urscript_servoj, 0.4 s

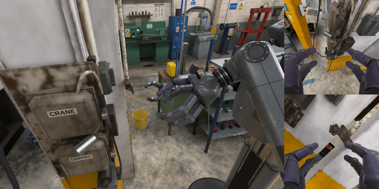R joints -67 40 55 130 -165 -4 -87, 532 -492 1291, 100 0 0, 0 -69 72, 77, tips 22 -48 176, 22 48 176, -22 48 176, -22 -48 176. L joints 74 39 -33 122 -126 101 -40, 591 63 1559, 80 -20 -57, -16 -98 12, 94, tips 22 56 176, 22 -57 176, -22 -56 176, -22 56 176. Torso joints 882. Camera 739 449 1863, -14 -84 -52, -98 19 -4
servoj([-1.1637, 0.7058, 0.9637, 2.2751, -2.8793, -0.0721, -1.5165]) # right
rq_move(125) # right
set_thumb([0.022, -0.048, 0.176]) # right
set_index([0.022, 0.048, 0.176]) # right
set_middle([-0.022, 0.048, 0.176]) # right
set_ring([-0.022, -0.048, 0.176]) # right
servoj([1.2936, 0.6873, -0.5837, 2.1279, -2.1908, 1.7696, -0.6968]) # left
rq_move(96) # left
set_thumb([0.022, 0.056, 0.176]) # left
set_index([0.022, -0.057, 0.176]) # left
set_middle([-0.022, -0.056, 0.176]) # left
set_ring([-0.022, 0.056, 0.176]) # left
set_torso([0.882])

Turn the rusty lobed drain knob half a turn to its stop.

halt
